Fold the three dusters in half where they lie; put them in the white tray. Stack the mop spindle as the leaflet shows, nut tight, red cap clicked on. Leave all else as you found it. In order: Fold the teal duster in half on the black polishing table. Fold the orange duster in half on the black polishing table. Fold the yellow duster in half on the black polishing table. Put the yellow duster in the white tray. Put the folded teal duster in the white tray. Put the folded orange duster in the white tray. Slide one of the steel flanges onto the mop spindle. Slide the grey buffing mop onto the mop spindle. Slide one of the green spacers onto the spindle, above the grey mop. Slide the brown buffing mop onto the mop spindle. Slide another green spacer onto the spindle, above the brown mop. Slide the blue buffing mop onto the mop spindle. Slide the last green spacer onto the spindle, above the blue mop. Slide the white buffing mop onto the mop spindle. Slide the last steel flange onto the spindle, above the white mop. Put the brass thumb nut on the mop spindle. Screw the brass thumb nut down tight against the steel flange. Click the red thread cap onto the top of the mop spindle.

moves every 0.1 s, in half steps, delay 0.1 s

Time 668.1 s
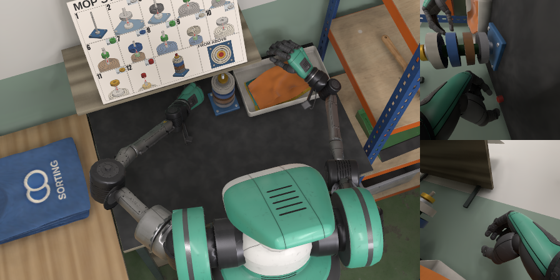C566 R538896499422534553476406525020t515529624i521564625m504565625r488564622l472567609e582889389 L463919478463565567412498453019t515477625i515429625m507457574r490460566l478461560e417849373

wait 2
L500502506
L501506513501500498500
L500510516
L500510516502500499500
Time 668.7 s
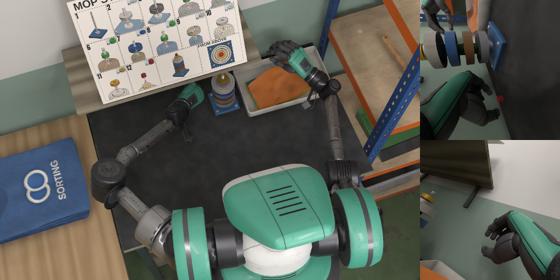C566 R538896499422534553477406525020t515529624i521564625m504565625r488564622l472567609e582889389 L463921480463565567412499453019t515477625i515429625m507457574r490460566l478461560e419850374

L499512518502500499500
L498516516
L498518514
L497516510
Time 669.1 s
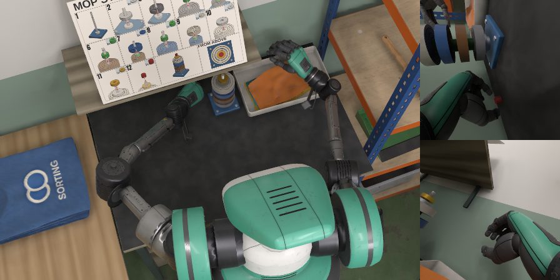C566 R538896499423534553476406525020t515529624i521564625m504565625r488564622l472567609e582889389 L463924484464564567412500453019t515477625i515429625m507457574r490460566l478461560e422853376

L499510504
hold
L500498500
hold
hold
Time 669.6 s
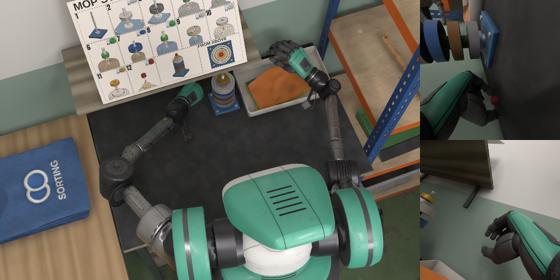C566 R538896499422534553477406525020t515529624i521564625m504565625r488564622l472567609e582889389 L463925485464564568412500453019t515477625i515429625m507457574r490460566l478461560e422854377

L500500500
L502502501
L502504501500502500500
L500504500
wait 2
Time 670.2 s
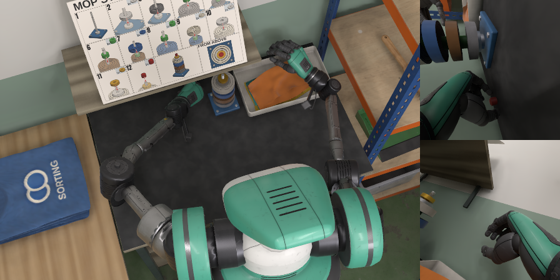C566 R538896499422534553477406525020t515529624i521564625m504565625r488564622l472567609e582889389 L463926485464564568411500454019t515477625i515429625m507457574r490460566l478461560e423855377

Lt500501500
L500502500
L498502499t500501499
L500500500
Lt501501500
L500498500
Lt501501500
Lt501501500
hold
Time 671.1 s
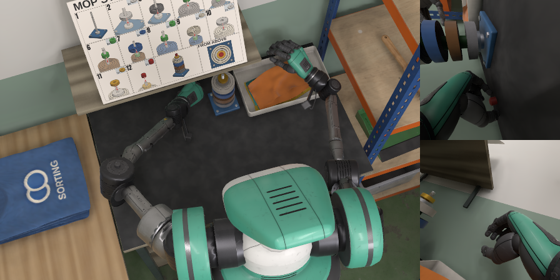C566 R538896499422534553477406525020t515529624i521564625m504565625r488564622l472567609e582889389 L463926485464564568411500454020t515478624i515429625m507457574r490460566l478461560e423855377

Li500501500
L498500499t500495500i500506500
Lt500489500i501512500
Lt500489500
Lt500491500
Lt500499499i500505498
